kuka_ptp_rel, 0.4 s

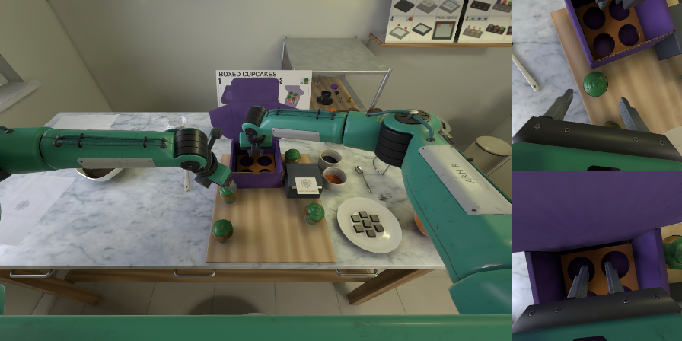R joints 85 12 -101 74 69 -68 67, 723 0 80, 34 1 -94, 2 -100 0, 30. L joints 88 41 -100 121 66 -69 55, 530 107 136, 30 -17 -94, -50 -87 0, 82. Torso joints 744. Base. Head 0 48. Camera 136 1 633, 67 0 -74, 0 -100 0

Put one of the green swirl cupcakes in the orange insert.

R: PTP_REL {A1 5.43, A2 5.16, A3 2.49, A4 5.63, A5 4.82, A6 -2.53, A7 -7.58}
R: GRIP(69.9)
L: PTP_REL {A1 0.27, A2 -0.06, A3 0.17, A4 -0.03, A5 0.41, A6 -0.20, A7 -0.09}
SET_torso({t1 -3.0})
